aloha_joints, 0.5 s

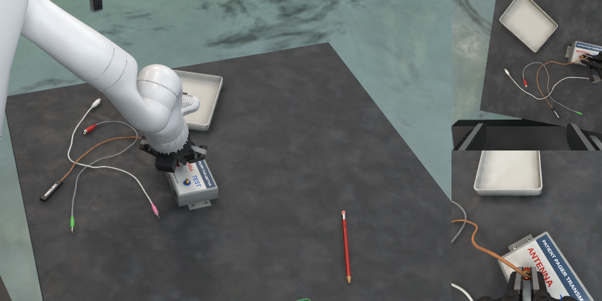R joints 27 25 29 116 -64 37 -82, 533 -174 908, 33 38 -86, 75 -66 0, 8. L joints 32 27 -8 46 4 106 142, 458 39 1180, 0 0 -100, 0 -100 0, 85. Camera 37 -1129 1903, 40 63 -67, 86 -51 4
[0.561, 0.478, -0.145, 0.809, 0.069, 1.857, 2.471, 1.00, 0.480, 0.430, 0.505, 2.033, -1.125, 0.644, -1.434, 0.09]

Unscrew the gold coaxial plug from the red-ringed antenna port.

[0.562, 0.477, -0.145, 0.810, 0.069, 1.856, 2.470, 1.00, 0.333, 0.543, 0.467, 1.812, -0.955, 0.979, -1.152, 0.07]
